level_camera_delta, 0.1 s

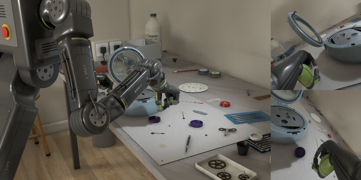R 89 496 1171, 1 100 1, 61 -2 80, 0, tips 17 37 107, 19 52 108, 6 44 71, -9 41 64, -21 39 58. L -154 528 1472, 37 93 -1, -79 31 -53, 3, tips 17 -34 107, 18 -60 107, 6 -43 74, -10 -40 66, -21 -39 59. Base. Camera 554, -1 33 94, 100 4 0

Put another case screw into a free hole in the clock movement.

R490481511490492487500t500501499i500499499m500500500r500500500l500500500 L500500500500500500501t500500500i500500500m500500499r500500500l500500500 B500500500
